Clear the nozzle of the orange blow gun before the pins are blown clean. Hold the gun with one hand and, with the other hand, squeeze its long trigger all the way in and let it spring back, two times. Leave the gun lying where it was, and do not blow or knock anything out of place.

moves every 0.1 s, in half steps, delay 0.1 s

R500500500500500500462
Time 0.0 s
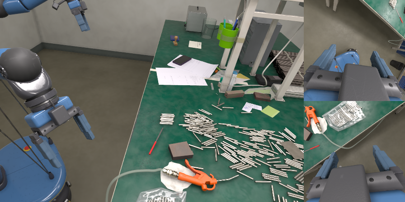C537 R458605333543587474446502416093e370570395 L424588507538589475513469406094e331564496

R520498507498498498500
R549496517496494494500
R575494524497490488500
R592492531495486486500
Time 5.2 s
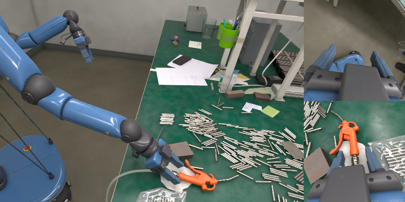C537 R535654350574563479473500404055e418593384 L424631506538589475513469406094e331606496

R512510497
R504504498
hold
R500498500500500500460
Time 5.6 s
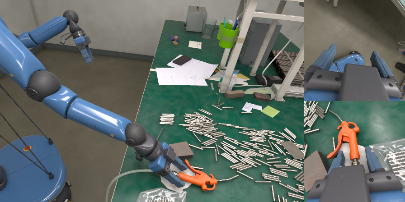C537 R537655349574563479473500404055e421591383 L424631507538589475513469406094e331606496

R500498500500500500460
R498500500500500500460
hold
R500500500500500500460
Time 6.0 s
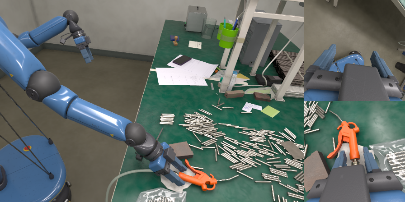C537 R537655349574563479473500404031e421591383 L424631507538589475513469406094e331606496

R500498500500500500468
hold
hold
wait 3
R498482500 L507496480496496502500
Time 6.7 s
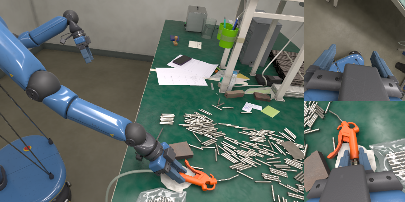C537 R537655349574564479473500404025e421591383 L424631507538589475513469406094e331606496

R496464498 L514492459490492503500
R494448498 L519488443484488503500
R490436499498496500500 L522486433482484505500
R475428509494486502500 L526486427480482507500
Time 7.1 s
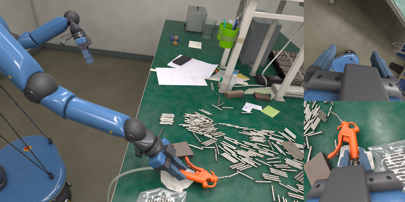C537 R536647349574564479473499404025e416595384 L427629497537588470521461410094e333605494

R461428522490474503500 L528484423475480509500
R444440537486462505500 L528482421475480511500
R431452550484452507500 L526484421477482511500
R421468560482446505500 L526484419475482511500
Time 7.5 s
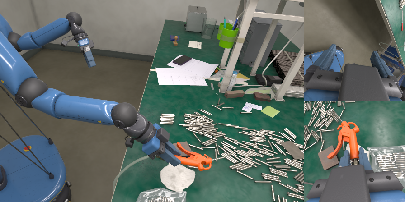C537 R525633355575566491496490401025e404602386 L434626479536585461537448423094e339603491

R416480564482446503500 L526484419475482511500
R414486566482446499500 L528482419477482511500
R414484566482444497500 L528482421477482513500
R412486565482444495500 L528482421477482513500
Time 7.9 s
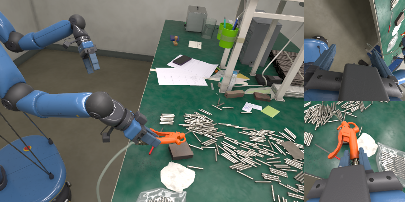C537 R507628369573567512537477410025e390608390 L440622461535580451552440439094e345600487

R414486566482444493500 L528482421475482515500
R414484566485444489500 L528482421477484515500
R412484565485444487500 L528482421477484515500
R412486565485446485500 L526484423477484515500
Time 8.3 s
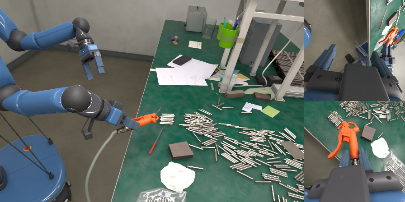C537 R488625384567566534568463437025e377612394 L447618443533574442566438458094e351596482

R416486564487448483500 L524482425479486515500
R425486556491454483500 L524484435481488513500
R433488549493460484500 L519486445483490511500
R446490539495470486500 L514490455487492509500
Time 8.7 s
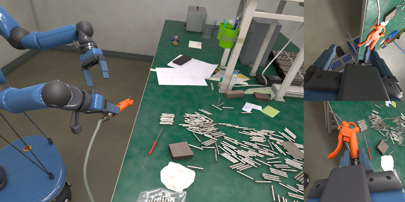C537 R470622397559562551580449469025e366613398 L452615428531568434577441475094e357591477

R458492532497480490500 L514492465492494506500
R477496519498488496500 L507496480496498504500
R494498506
R500498500
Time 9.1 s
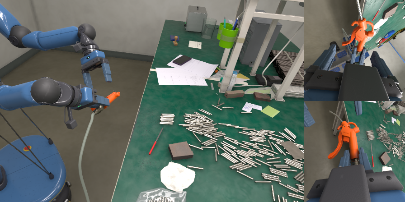C537 R463621402555561557581444481025e362613400 L454614421530566431580443481094e359589475

hold
hold
hold
hold
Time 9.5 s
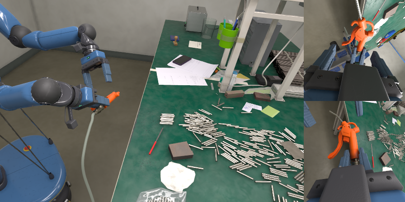C537 R463621402555561557581444481025e362613400 L454614421530566431580443481094e359589475

hold
R500498500502500498500
hold
hold
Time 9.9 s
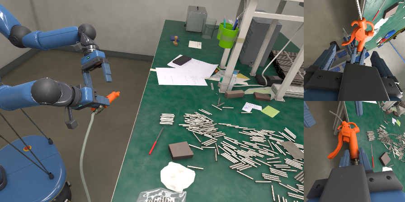C537 R463620402556560558580444481025e362613400 L454614421530566431580443481094e359589475

hold
hold
hold
hold
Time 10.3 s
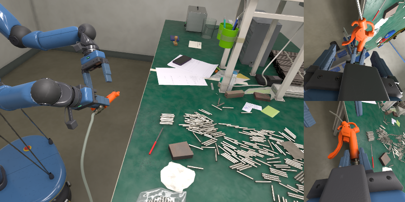C537 R463621402556560557580444481025e362613400 L454614421530566431580443481094e359589475

L507516482502498498500
L516532463
R498498500500500500500 L521540453502498498500
L521542453
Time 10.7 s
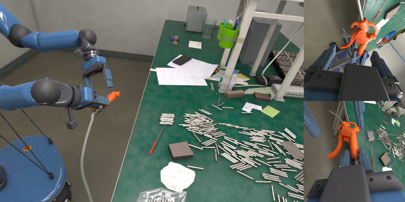C537 R463620402556560557580444481025e362613400 L457620414531567432580443481094e361587472

L518538461500498498500
R500498500 L516524471500498498460
L519504485500500498460
L523488491500500500460
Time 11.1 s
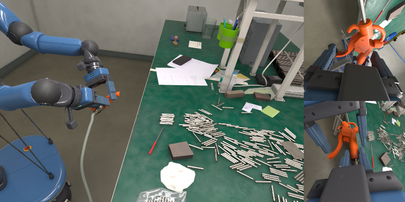C537 R463621402556560557580444481025e362613400 L462625408532566432579442481094e365582468

L516486497
L504492496500500500460
L500496498500500498460
L502494500498500498460
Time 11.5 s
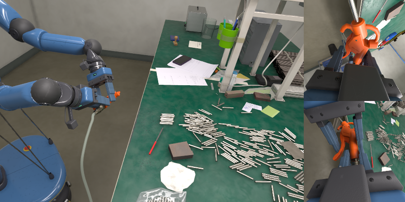C537 R463620402557560557580443480025e362613400 L463624407532567433579443480055e367579467

L502494500498498498460
L500498500500498500490
L498500500500500500490
L498500502500500500490
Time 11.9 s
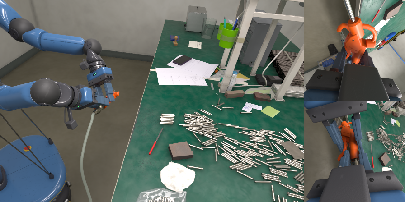C537 R463620402556560558580444480025e362613400 L464624407532567433579442481040e368579467

L498500502500500500490
hold
hold
L498498500500500500540
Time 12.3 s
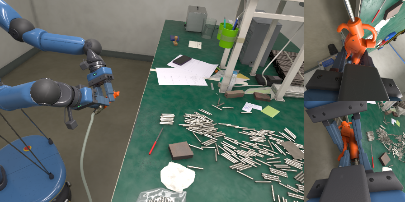C537 R463620402556560558580444481025e362613400 L464624407532567433579442481040e368579467

L498498500500500500540
L498498500500500500540
L498498502500500500540
L502494498498500500536
hold
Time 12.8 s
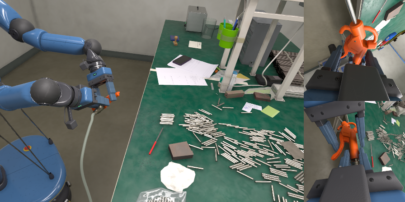C537 R463620402556560557580444481025e362613400 L463624408532567433579442480077e368579467

hold
hold
hold
hold
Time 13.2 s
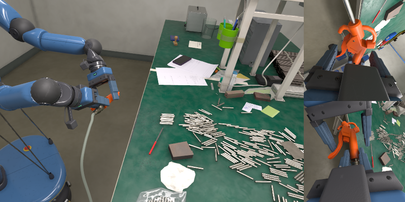C537 R463620402556560557580444481025e362613400 L464624407532567433579442480092e368579467

L494500500
L486506501
L484510501
L488508501
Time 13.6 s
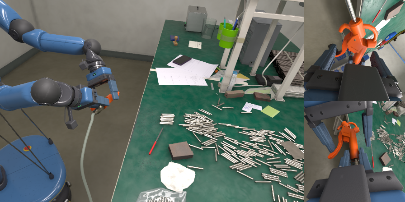C537 R463621402556560557580444481025e362613400 L462625407532567433579442481092e366581468

L500500500500500500460
L514488497500500500460
L518486497500498500460
L508492496500500500460
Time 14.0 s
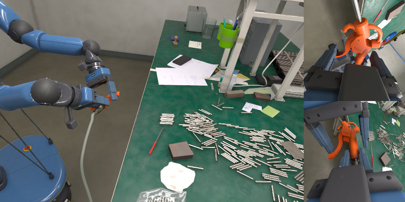C537 R463620402556560557580444481025e362613400 L463624407532567433579442481075e367579467

L504494498500500498460
L502494500498498498460
L502494500498498498460
L502494500498500498460
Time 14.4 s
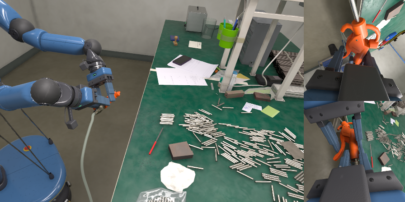C537 R463620402557560557580443480025e362613400 L463624407532567433580442481052e367579467

L504496500500500500490
L504496500500498500460
L502494500498498498460
L498498500498500500490
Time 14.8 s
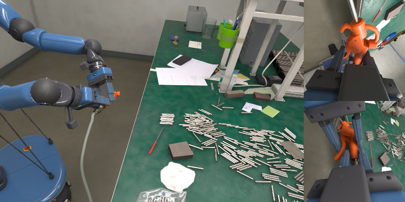C537 R463620402556560557580443480025e362613400 L464624407532567433579442481044e367579467

L500498500500500500490
L498498502500500500490
L498500500500500500490
L498500500500500500490
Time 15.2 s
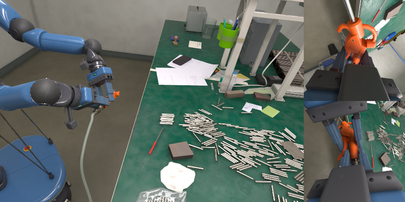C537 R463620402556560558580444480025e362613400 L464624407532567433579442481041e368579467

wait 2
L498498502500500500540
L498498502500500500540
L500500500500500500540
L500500500500500500540
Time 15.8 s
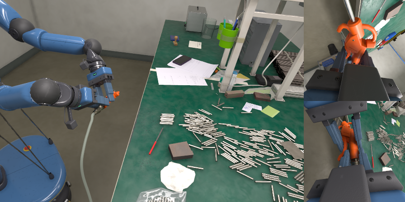C537 R463620402556560557580443480025e362613400 L463624407532567433580443481048e368579467

L500494498498500498536
hold
hold
hold
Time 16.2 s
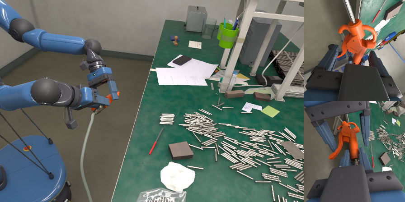C537 R463620402556560557581444481025e362613400 L463624408532567433579442480081e367579467

hold
hold
L494502500
L484510503
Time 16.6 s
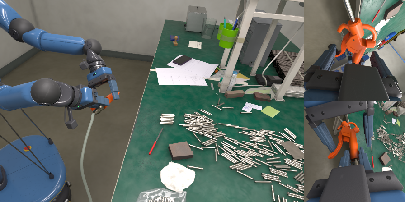C537 R463620402555560557581444481025e362613400 L463624407532566433579442480092e367580468

L477502513
L476478531
L475456547
L473444559
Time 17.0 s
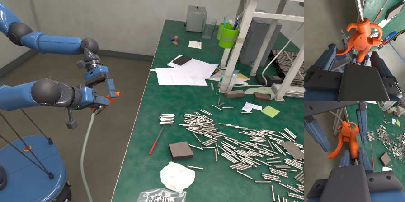C537 R463621402556560557580444481025e362613400 L459622412533566433579442481092e361587471

R511500491502508502500 L473444557
R533506476504520508500 L475450551
R554510461507532514500 L482466535500500502500
R569512450509544519500 L493484516
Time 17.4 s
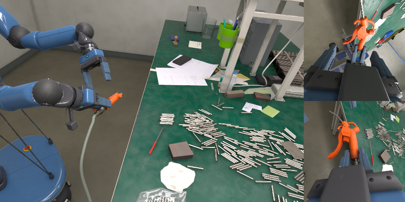C537 R468622399559562553580448471025e366613398 L453610424533566433579442481092e357591476

R577514442513552519500
R581514438515556517500
R582512436515556515500
R581512438517558513500
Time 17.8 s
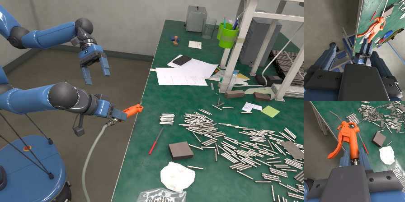C537 R485625386567566534568464436025e377611394 L453609425532566433579442481092e357591476

R581512438518560509500 L500500500
R582512436518560507500
R580510436520558503500
R580510436520558499500
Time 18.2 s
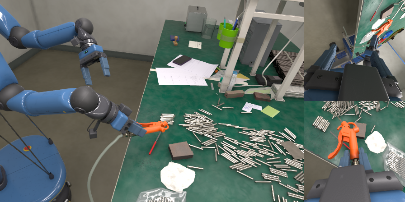C537 R504629372572568511534479409025e390608390 L453609425532566433579442481092e357591476

R579512438518558497500
R577510440518558495500
R573516444519552491500
R569524450515542491500
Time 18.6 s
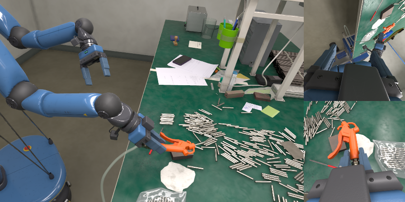C537 R522632358574566489491493401025e404603387 L453609425532566433579442481092e357591476

R560540457510528493500
R552558467504514496500
R537568480
R520564493500502498500
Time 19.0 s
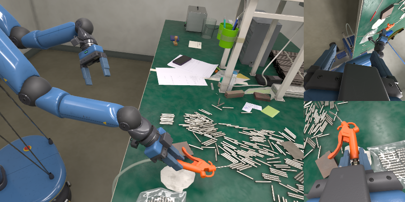C537 R535643350574564480474500404025e416594384 L453609425532566433579442481092e357591476

R508554500
R502540502
R500522502
R498508502
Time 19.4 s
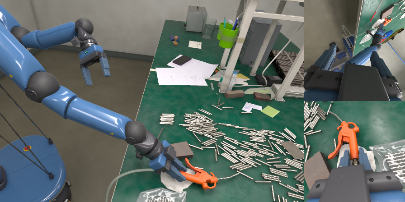C537 R537655350574564479473500404025e421591383 L453609425532566433579442481092e357591476

hold
hold
hold
hold
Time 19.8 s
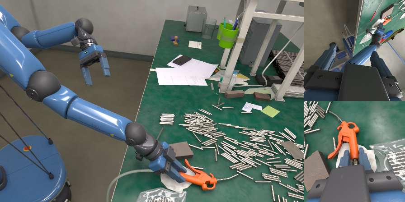C537 R537655350574564479473500404025e421591383 L453609425532566433579442481092e357591476

R500500500500500500527
hold
hold
hold
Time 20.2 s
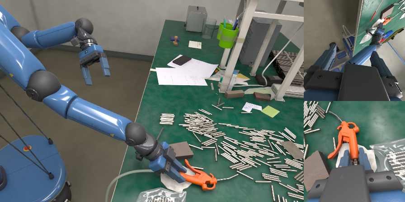C537 R537655350574564479473500404033e421591383 L453609425532566433579442481092e357591476

hold
hold
R492492502
R480478505
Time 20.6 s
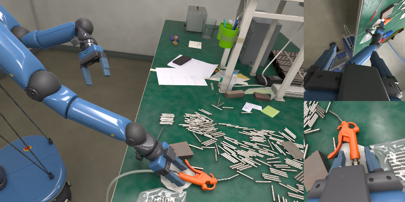C537 R537655350574564479473500404052e420592383 L453609425532566433579442481092e357591476

R466466508
R457456512
R449450515
R443444517
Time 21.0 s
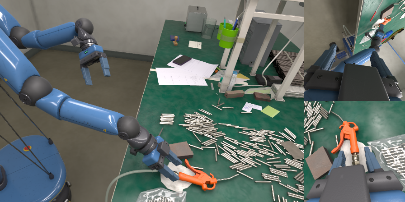C537 R529647352574564479473500404052e407601387 L453609425532566433579442481092e357591476

R443442517
R445442515
R449450513
R457456512
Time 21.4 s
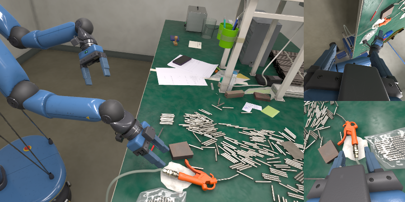C537 R516634356574564479473500404052e395607390 L453609425532566433579442481092e357591476

R472470508
R488488503
hold
hold
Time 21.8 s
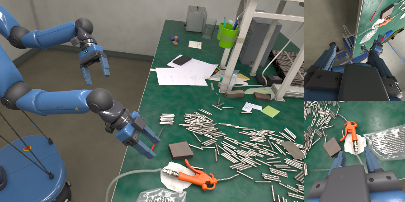C537 R511629357574564479473500404052e392608391 L453609425532566433579442481092e357591476

hold
R500498500
hold
hold
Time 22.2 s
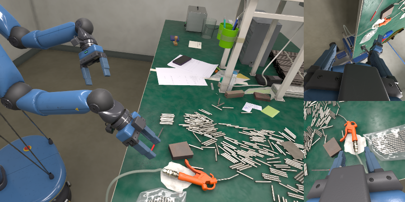C537 R511629357574564479473500404052e392608391 L453609425532566433579442481092e357591476

hold
hold
hold
hold
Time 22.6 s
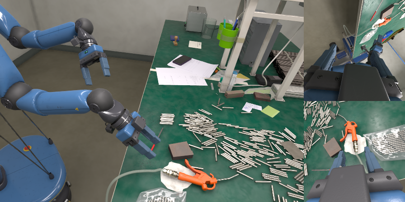C537 R511629357574564479473500404052e392608391 L453609425532566433579442481092e357591476

hold
